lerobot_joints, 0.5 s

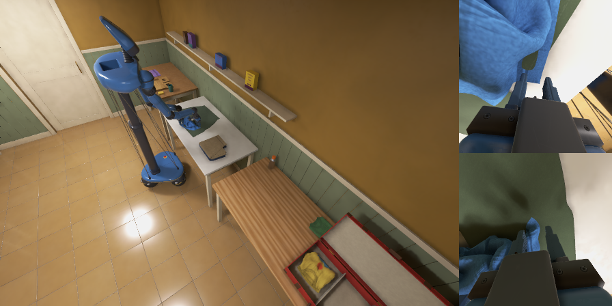R joints -11 16 65 -2 -73 5, 546 -133 862, 15 -1 -99, 11 -99 3, 38. L joints -31 2 79 0 -81 -38, 388 33 837, 0 0 -100, -93 -37 0, 32. Torso joints 845. Base. Camera -220 -1866 2364, 40 55 -73, 83 -56 3
{"right_j1.pos": -11.0, "right_j2.pos": 15.6, "right_j3.pos": 65.3, "right_j4.pos": -2.2, "right_j5.pos": -72.8, "right_j6.pos": 5.0, "right_grip.pos": 40, "left_j1.pos": -30.7, "left_j2.pos": 2.2, "left_j3.pos": 78.6, "left_j4.pos": 0.1, "left_j5.pos": -81.0, "left_j6.pos": -37.9, "left_grip.pos": 34, "t1.pos": 845.0, "forward.pos": 0.0, "left.pos": 0.0, "turn_left.pos": 0.0}

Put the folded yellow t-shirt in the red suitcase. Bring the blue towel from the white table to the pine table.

{"right_j1.pos": -10.9, "right_j2.pos": 19.5, "right_j3.pos": 52.5, "right_j4.pos": -1.7, "right_j5.pos": -66.1, "right_j6.pos": 6.8, "right_grip.pos": 40, "left_j1.pos": -30.8, "left_j2.pos": 3.2, "left_j3.pos": 74.1, "left_j4.pos": 0.1, "left_j5.pos": -77.5, "left_j6.pos": -37.8, "left_grip.pos": 34, "t1.pos": 845.0, "forward.pos": 0.0, "left.pos": 0.0, "turn_left.pos": 0.0}
